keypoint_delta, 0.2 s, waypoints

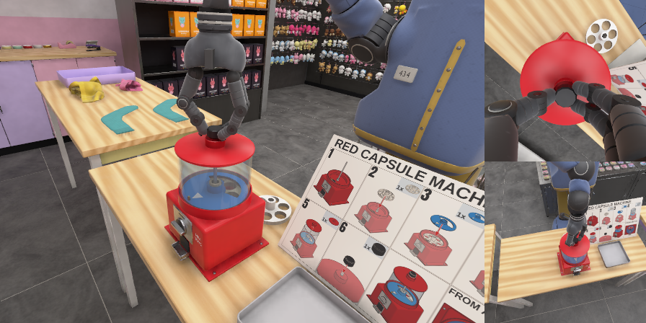R -47 207 520, 0 100 -1, 99 0 -13, 21, tips 0 -24 175, 15 20 177, -15 19 177. Camera 1243, 2 48 88, 100 -4 0

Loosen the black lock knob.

R501499503517501485485500513t500528487i500477490m500477490
